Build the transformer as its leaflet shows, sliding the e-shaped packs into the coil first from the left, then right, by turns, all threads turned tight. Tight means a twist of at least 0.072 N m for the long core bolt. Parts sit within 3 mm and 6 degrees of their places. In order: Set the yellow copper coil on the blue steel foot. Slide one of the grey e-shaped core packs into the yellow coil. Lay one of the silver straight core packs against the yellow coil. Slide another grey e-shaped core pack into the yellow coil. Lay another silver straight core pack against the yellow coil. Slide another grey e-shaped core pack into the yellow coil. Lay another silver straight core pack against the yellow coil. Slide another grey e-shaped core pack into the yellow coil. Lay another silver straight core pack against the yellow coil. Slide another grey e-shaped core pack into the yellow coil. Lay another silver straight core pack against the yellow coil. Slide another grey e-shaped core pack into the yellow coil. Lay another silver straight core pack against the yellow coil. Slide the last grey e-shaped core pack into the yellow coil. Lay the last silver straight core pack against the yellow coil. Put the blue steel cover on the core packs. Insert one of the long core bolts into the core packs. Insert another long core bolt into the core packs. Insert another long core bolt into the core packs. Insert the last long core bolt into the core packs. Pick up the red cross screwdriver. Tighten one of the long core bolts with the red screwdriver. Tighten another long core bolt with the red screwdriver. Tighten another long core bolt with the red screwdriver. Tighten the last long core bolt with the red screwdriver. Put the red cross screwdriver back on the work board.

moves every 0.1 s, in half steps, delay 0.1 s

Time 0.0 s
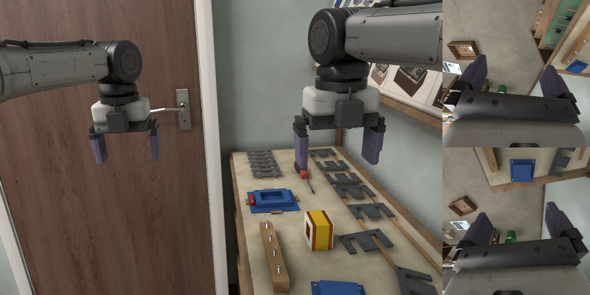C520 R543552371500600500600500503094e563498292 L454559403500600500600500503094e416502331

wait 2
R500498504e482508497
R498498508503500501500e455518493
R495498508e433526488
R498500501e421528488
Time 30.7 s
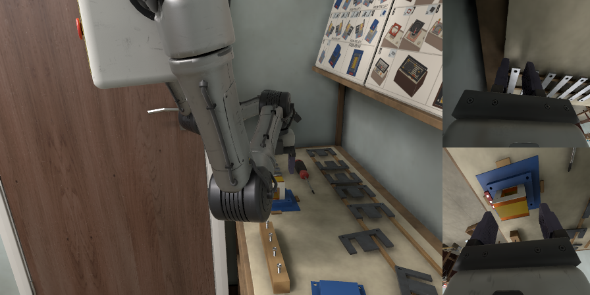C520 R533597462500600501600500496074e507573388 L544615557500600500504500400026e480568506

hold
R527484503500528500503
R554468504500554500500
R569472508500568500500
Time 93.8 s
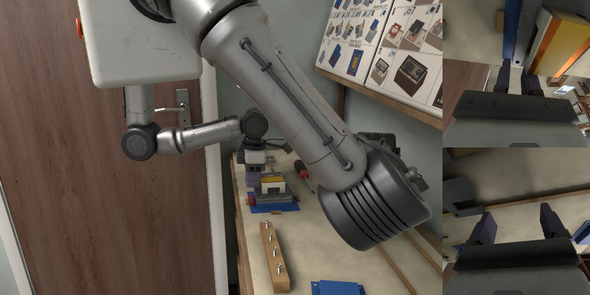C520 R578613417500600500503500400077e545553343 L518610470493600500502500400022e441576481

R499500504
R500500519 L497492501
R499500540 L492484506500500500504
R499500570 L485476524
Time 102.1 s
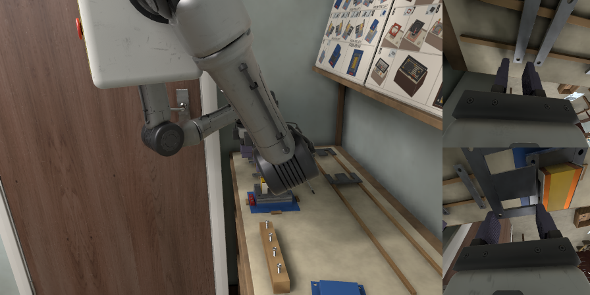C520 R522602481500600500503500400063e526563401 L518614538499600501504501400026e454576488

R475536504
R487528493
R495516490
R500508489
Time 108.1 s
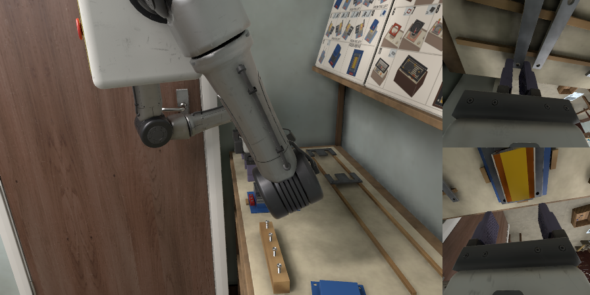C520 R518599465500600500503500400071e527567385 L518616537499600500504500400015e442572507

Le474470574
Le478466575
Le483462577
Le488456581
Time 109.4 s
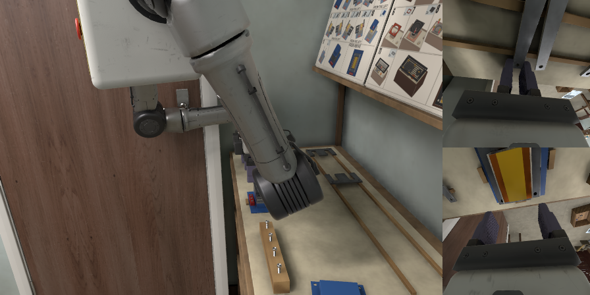C520 R518600464500600500503500400071e527567385 L518618533499600498503498400015e439569515

R501500503
hold
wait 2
Le504504489
Le510514465
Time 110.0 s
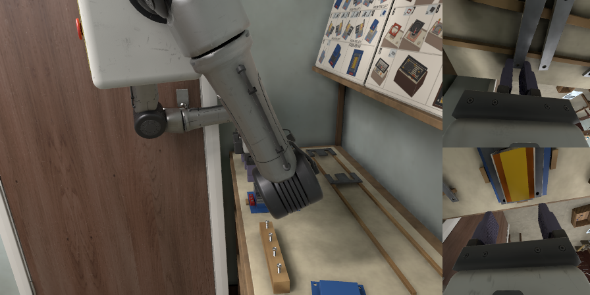C520 R518600465500600500503500400071e527567385 L518617534499600498503498400015e440569514

Le518522445
Le522522438
Le525520437
Le526514445
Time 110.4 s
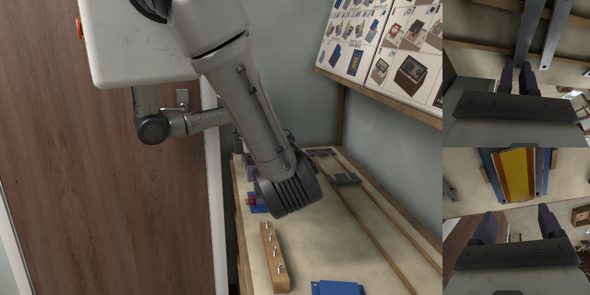C520 R518600464500600500503500400071e527567385 L518617534499600498503498400015e444573502

hold
L500500500
hold
hold
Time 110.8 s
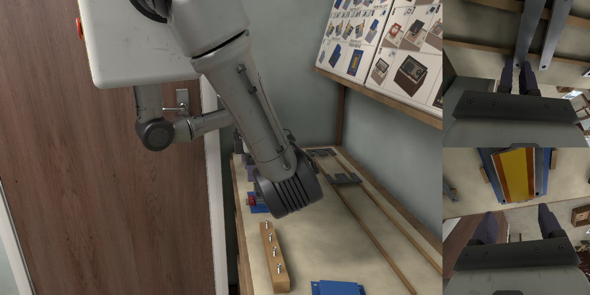C520 R518600465500600500503500400071e527567385 L518617534499600498503498400015e446574498

hold
R500498500 L500498500
R500488500e500490500 L500488500e501490496
R500474500e500474500 L500474500e501476496
R500466500e500466500 L502466501e501466498
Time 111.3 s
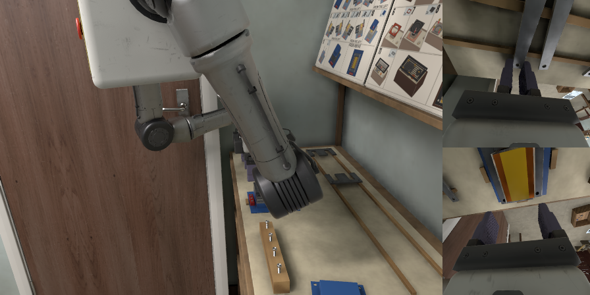C520 R518598465500600500503500400071e527565385 L518616534499600498503498400015e446572498

R500472500e500470500 L502472501e500470500
L500486500e500484500
R500498500
hold
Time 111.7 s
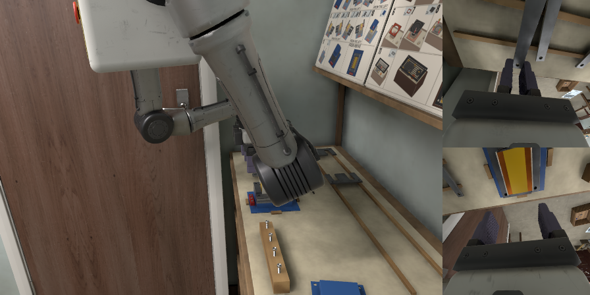C520 R518593465500600500503500400071e527561384 L518611534499600498503498400015e446568498

hold
hold
R493500478500500500506 L500490489
R485500452 L499480472
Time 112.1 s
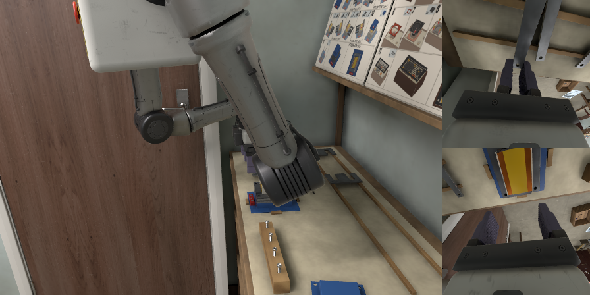C520 R518593464500600500503500400071e527561383 L518610534499600498503498400015e446568498

R476502419 L499472444
R472500401 L498470421499500502500
R469500391 L498472404
R467500391e491498395 L498476397501500503500
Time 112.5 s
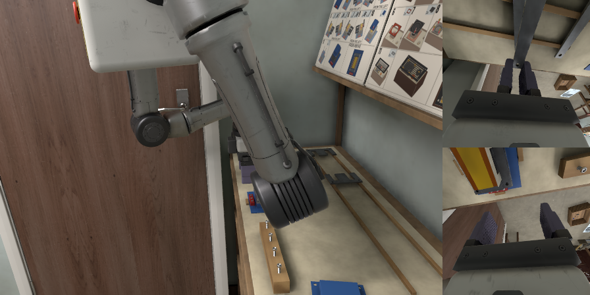C520 R512593444500600500503500400077e524563365 L518604519498600499503499400015e443569490

R466502392e491490395 L497478395
R469500396e488484396 L497478395499500502500
R475500415e488484415 L497478395499500502500
R482500438 L497478395
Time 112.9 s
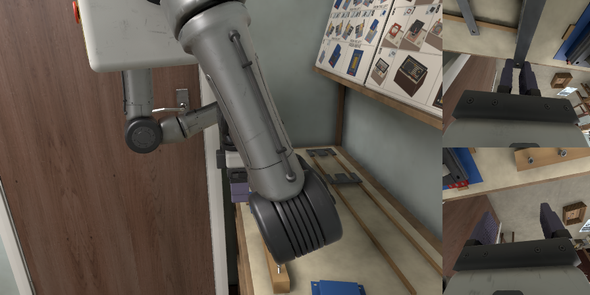C520 R506593423500600500503500400077e522560344 L517600497497600499503499400015e441569477

R490500469 L499478396501502503500
L499480396
L499484396499500504500
L497488395
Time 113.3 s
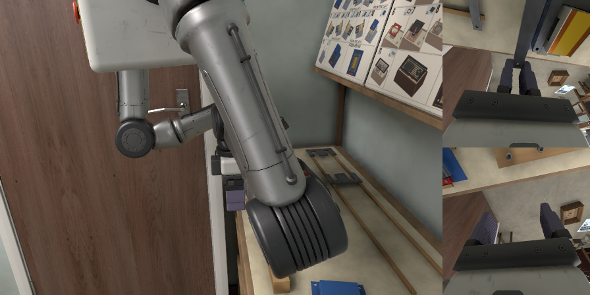C520 R504593419500600500503500400077e521560340 L517596475495600500503500400015e440568465

L497498395499500502500
L498512404e494492464
L499530425e495498490
L500542451499500502500e496498499
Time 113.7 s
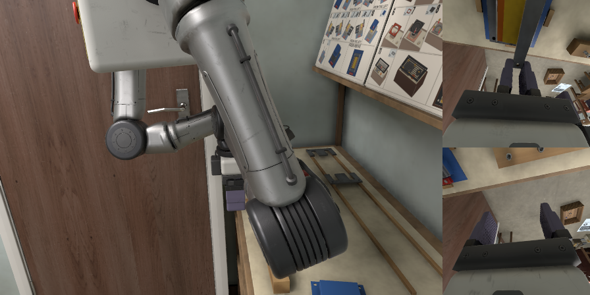C520 R504593419500600500503500400077e521560340 L516598455494600500503500400015e439567457

L505544480
L509536499
L507524509
R500500500 L506512508
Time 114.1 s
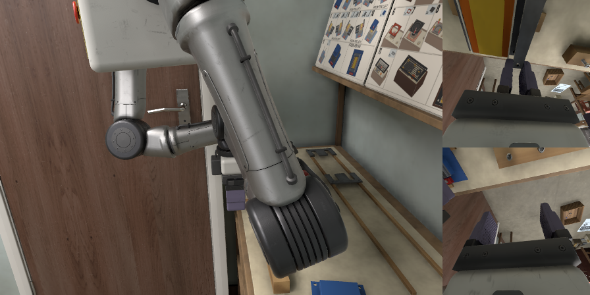C520 R504593419500600500503500400077e521560340 L517606453493600499503500400015e439567457

L502506505
hold
hold
hold
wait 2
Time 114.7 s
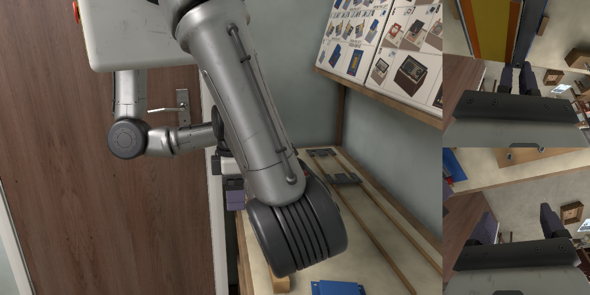C520 R504593419500600500503500400077e521559340 L518606454493600499503500400015e440567458

hold
R501500503
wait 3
L502502501
L504506501
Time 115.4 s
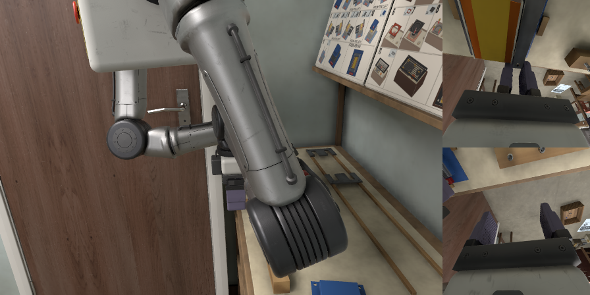C520 R504593420500600500503500400077e521560341 L518607454493600499503500400015e440567458

L502508501
L500508500500500500510
L500506500500500500507
hold
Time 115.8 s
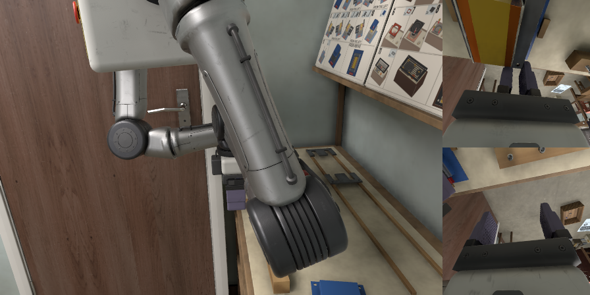C520 R504593420500600500503500400077e521560341 L518608454493600499503500400017e440567458

hold
L500498500
L496490501
L493476502500500500540
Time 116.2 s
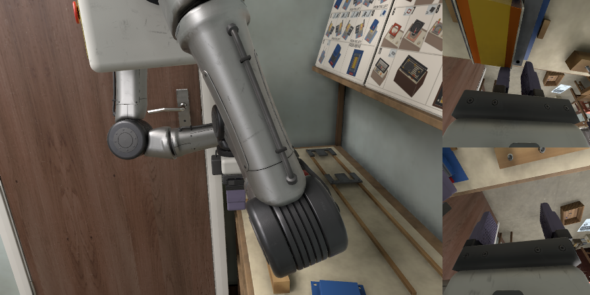C520 R504593420500600500503500400077e521560341 L518607454493600499503500400022e440567458

L502452507500500500540
L516436514501500498540
L549444530501500498540
L576466544501500498540
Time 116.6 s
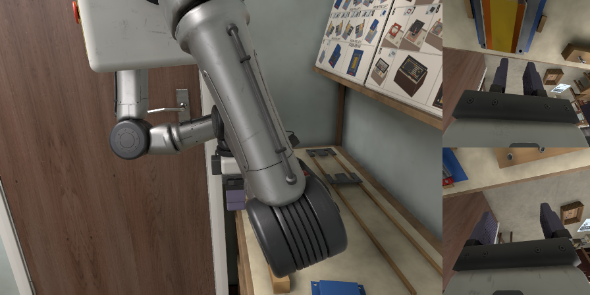C520 R504593419500600500503500400077e521560341 L522597457494600500503500400038e444567459

L594486552501500498539
R500500500 L599498556501500496500
L601506557
L601512557499500496500
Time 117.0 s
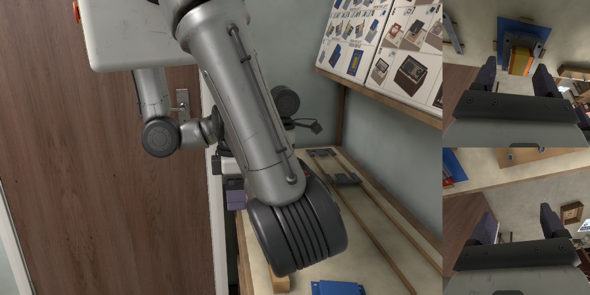C520 R504593419500600500503500400077e521560341 L542595468496600500503500400074e464568465

L599520556
L595532555501500496500
L592544552501500496500
L588552550499500496500
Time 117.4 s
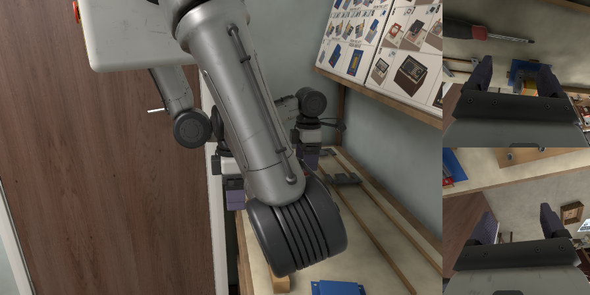C520 R504593420500600500503500400077e521560341 L562602480498600500503500400077e482564473

L578554545499500496500
L565552538501500496500
L541542523
L519528511
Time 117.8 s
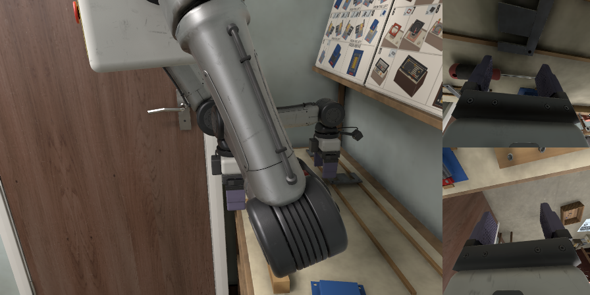C520 R504593420500600500503500400077e521560341 L576612488499600500503500400077e495559479

L503514503
hold
hold
hold
L499504497
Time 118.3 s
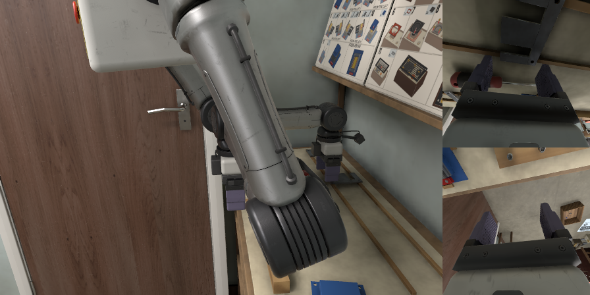C520 R504593420500600500503500400077e521560341 L577613488500600500503500400077e496558480

L499508497
L498512495
L499514496
L499514497
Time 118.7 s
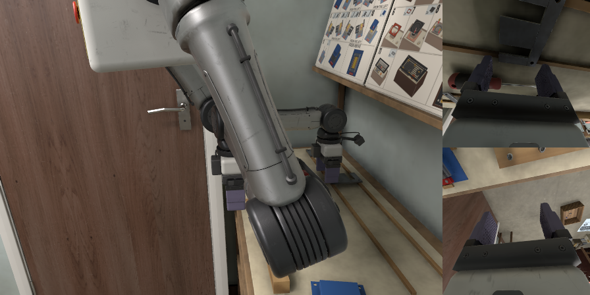C520 R504593420500600500503500400077e521560341 L576615487500600500503500400077e496558479

L500512500
L500508500
L500506500
hold
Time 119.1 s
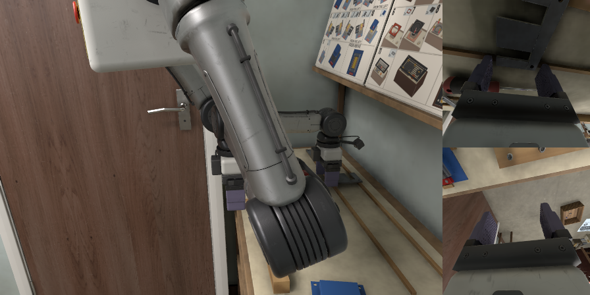C520 R504593420500600500503500400077e521560341 L576618487500600500503500400077e496558480

L500502500
L500502500500500500460
L500502500500500500460
L500500500500500500460
hold
L500500500500500500460
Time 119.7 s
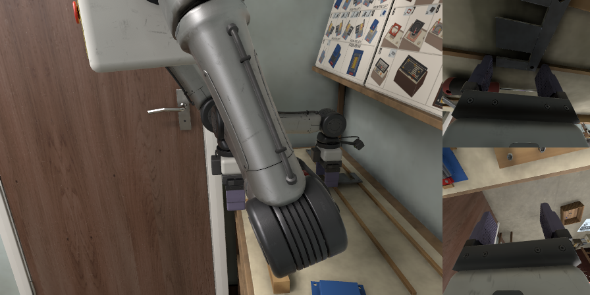C520 R504593420500600500503500400077e521560341 L576618487500600500503500400067e496558480

L500500500500500500460
R501500496 L500500500500500500490
R502500471 L500496500500500500490
R501500443 L498488499500500500490
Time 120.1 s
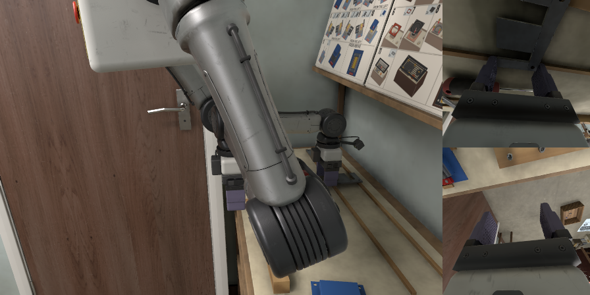C520 R504593419500600500503500400077e521559338 L576618487500600500503500400063e496558480

R503500427 L493476491
R503500431 L483466481
R500500458 L470456472
L456452463
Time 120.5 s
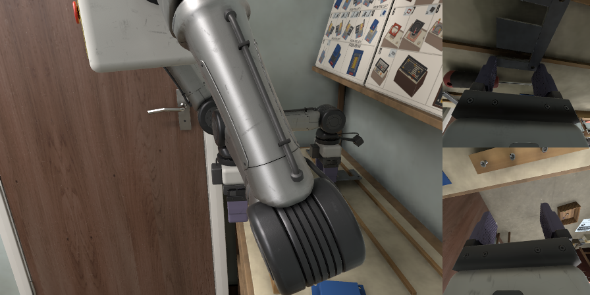C520 R505593405500600500503500400077e521552325 L574612485500600500503500400063e491561477

L442456454
L434460447e436524484
L430466439e433522487
L428472438
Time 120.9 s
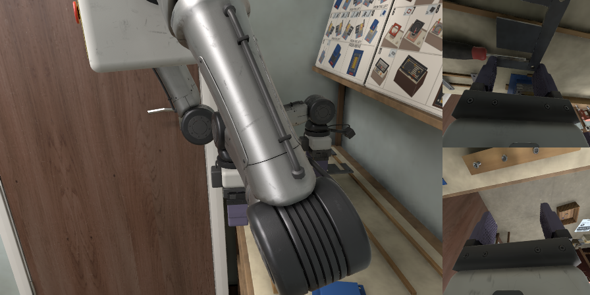C520 R505593404500600500503500400077e521552325 L561603475500600500503500400063e478565472

L429478437
L429482437
L427486438
L427490438
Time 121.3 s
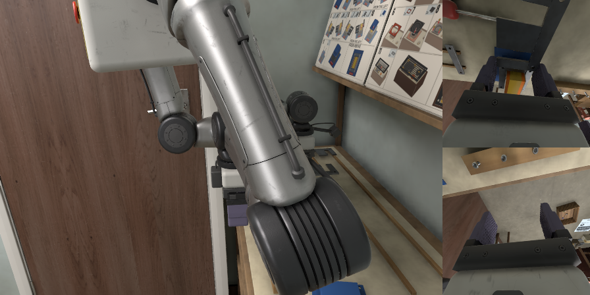C520 R505593404500600500503500400077e521552325 L546598461500600500503500400063e464568465

L427496438
L427500436e431502484
L428510439
L434522447
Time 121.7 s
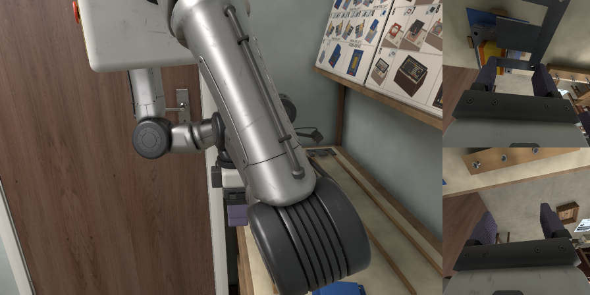C520 R505593404500600500503500400077e521552325 L531598448500600500503500400063e450568460

L446532460
L458536475
L475532493
L485526507
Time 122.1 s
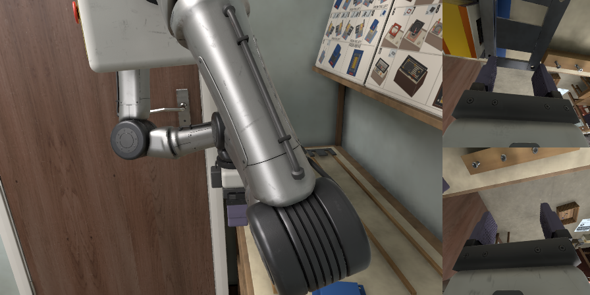C520 R505593404500600500503500400077e521552325 L520605441500600500503500400063e440567458

L494516511
L499506510
L502500505
L501498503501500498500
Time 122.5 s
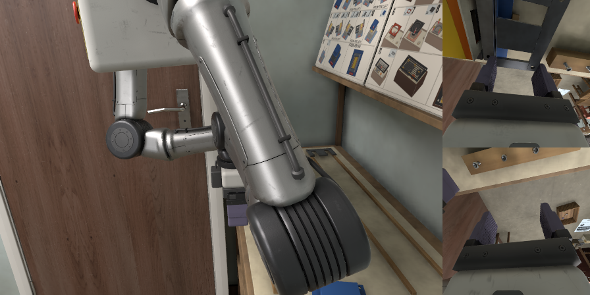C520 R505593405500600500503500400077e521552325 L519608443500600500503500400063e439567460

hold
L500500500
hold
L501500503
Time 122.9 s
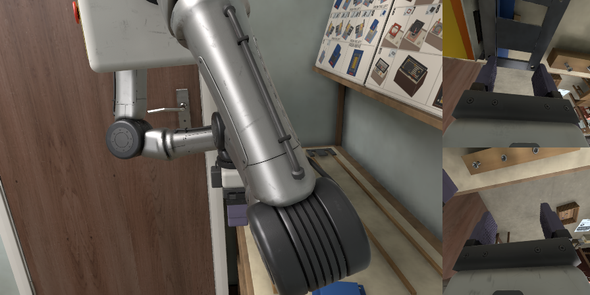C520 R505593405500600500503500400077e521552325 L519608443500600500503500400063e439567460

L501500504
L499502510500502500500
L500502513
L498500516
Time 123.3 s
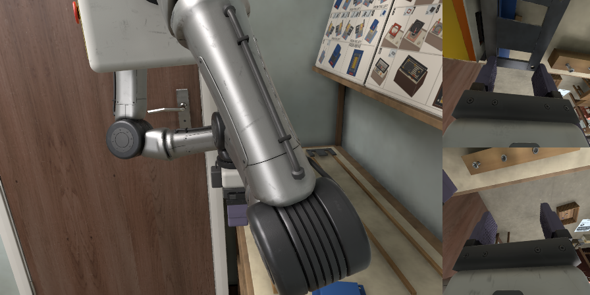C520 R505593405500600500503500400077e521552325 L519608444500600500502500400063e439567461

L498500516
L500500519500500500500
L500502523
L500502525
